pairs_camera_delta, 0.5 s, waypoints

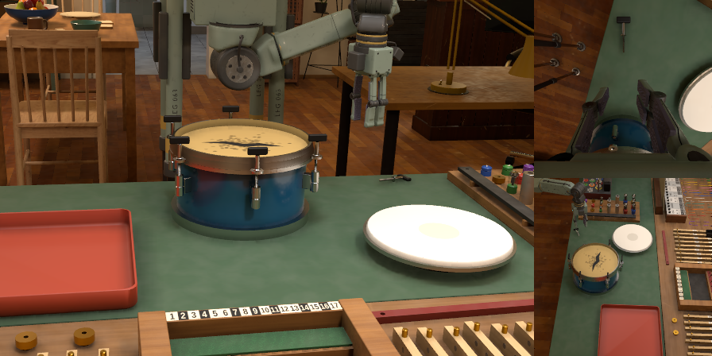R 209 -134 1575, -4 94 33, 55 30 -78, 46. Base. Camera 554, 4 -94 -33

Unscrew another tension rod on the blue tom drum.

position x=-66 y=-14 z=-101 rotation rx=-0.7 ry=+6.6 rz=+2.4 grip=-20 | base forward=+0 left=+0 turn_left=+0.0
